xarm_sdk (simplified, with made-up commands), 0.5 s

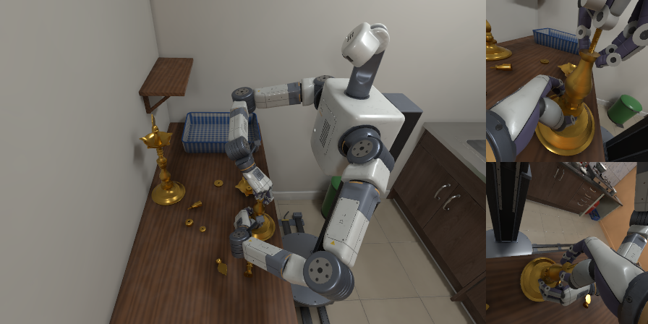R 344 99 977, -1 -1 -100, -78 62 0, 17, tips 15 32 124, 24 59 125, 6 68 126, -10 43 56, -22 42 51. L 351 107 851, -63 -44 -64, -50 86 -10, 39, tips 14 -20 124, 24 -77 125, 5 -72 125, -10 -43 56, -22 -42 51. Base. Camera 476 770 1721, -6 -76 -64, -100 5 4
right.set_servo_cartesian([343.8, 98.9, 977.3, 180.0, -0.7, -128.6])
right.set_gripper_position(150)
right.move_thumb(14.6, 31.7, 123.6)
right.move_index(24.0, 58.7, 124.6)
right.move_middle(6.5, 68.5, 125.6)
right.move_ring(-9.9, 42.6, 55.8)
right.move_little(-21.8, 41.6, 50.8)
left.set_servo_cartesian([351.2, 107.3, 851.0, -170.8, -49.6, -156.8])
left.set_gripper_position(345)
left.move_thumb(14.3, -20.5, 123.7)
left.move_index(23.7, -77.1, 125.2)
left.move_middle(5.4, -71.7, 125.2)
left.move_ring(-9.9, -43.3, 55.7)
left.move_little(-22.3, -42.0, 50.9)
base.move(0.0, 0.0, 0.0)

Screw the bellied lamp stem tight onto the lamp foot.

right.set_servo_cartesian([347.6, 102.1, 977.3, 180.4, 0.2, -141.9])
right.set_gripper_position(17)
right.move_thumb(15.8, 56.9, 113.6)
right.move_index(21.6, 47.9, 120.6)
right.move_middle(5.7, 51.5, 118.5)
right.move_ring(-10.1, 42.1, 56.3)
right.move_little(-21.5, 41.6, 50.8)
left.set_servo_cartesian([351.0, 107.0, 850.0, -171.4, -49.7, -156.2])
left.set_gripper_position(212)
left.move_thumb(19.3, -50.9, 114.7)
left.move_index(22.2, -63.5, 123.3)
left.move_middle(4.7, -55.3, 119.7)
left.move_ring(-10.0, -43.5, 55.5)
left.move_little(-22.1, -42.0, 50.9)
base.move(0.0, 0.1, 0.0)
